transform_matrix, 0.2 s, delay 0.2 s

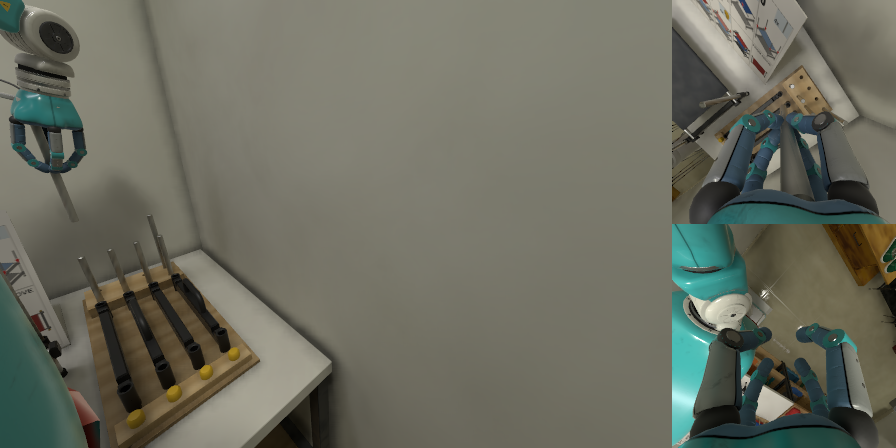R -76 -306 710, -1 -19 -98, -100 0 1, 40, tips 0 -27 123, 27 0 123, 0 27 123, -27 0 123. L 136 763 352, -22 16 -96, -10 98 18, 6, tips 0 12 122, 9 0 121, 0 -7 120, -9 0 121. Base. Head 43 23. Camera 147 63 436, 67 63 -39, 68 -73 0
right matrix: 0.003 -1.000 -0.014 -0.076 -0.981 0.000 -0.192 -0.306 0.192 0.015 -0.981 0.710; gripper: 0.040; thumb: 0.000 -0.027 0.123; index: 0.027 0.000 0.123; middle: 0.000 0.027 0.123; ring: -0.027 0.000 0.123
left matrix: -0.970 -0.100 -0.221 0.136 -0.137 0.978 0.158 0.763 0.201 0.184 -0.962 0.352; gripper: 0.006; thumb: 0.000 0.012 0.122; index: 0.009 0.000 0.121; middle: 0.000 -0.007 0.120; ring: -0.009 0.000 0.121
base: 0.000 0.000 0.000
head: 0.748 0.401

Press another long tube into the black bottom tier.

right matrix: 0.002 -1.000 -0.010 -0.081 -0.981 0.000 -0.192 -0.306 0.192 0.010 -0.981 0.709
left matrix: -0.971 -0.101 -0.217 0.132 -0.137 0.978 0.159 0.763 0.196 0.184 -0.963 0.353; gripper: 0.000; thumb: 0.000 -0.025 0.085; index: -0.032 0.001 0.068; middle: 0.000 0.031 0.076; ring: 0.031 0.001 0.070
base: -0.060 0.000 0.000
head: 0.746 0.401
